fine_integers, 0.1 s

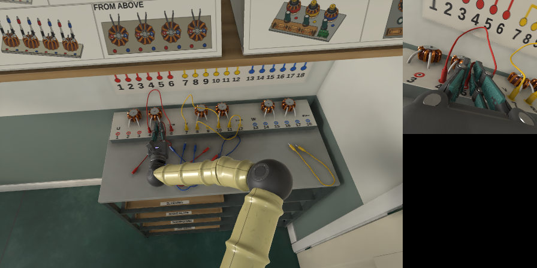R 859 98 75, 96 26 0, 26 -96 1, 10. Base. Camera 302 -233 965, 53 13 -84, 20 -98 -3
85916,9795,7520,-20793,-2937,-20910,1043,0,0,0

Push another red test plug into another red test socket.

85932,9772,6500,-20884,-2955,-20811,673,6,3,2
